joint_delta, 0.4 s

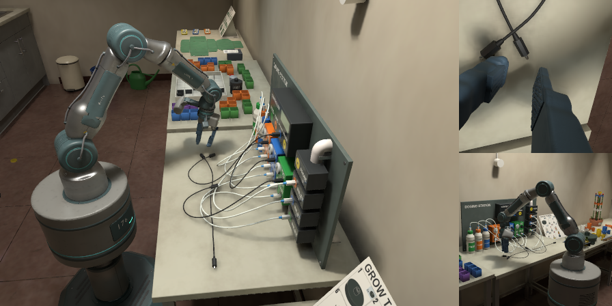R joints -48 29 104 11 56 -53, 332 393 72, -22 -2 -97, -97 -7 22, 34. Torso joints 85. Base. Camera 821 -759 849, -24 79 -56, 96 30 1

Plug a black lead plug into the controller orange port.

R505521477457532364500 B500500500
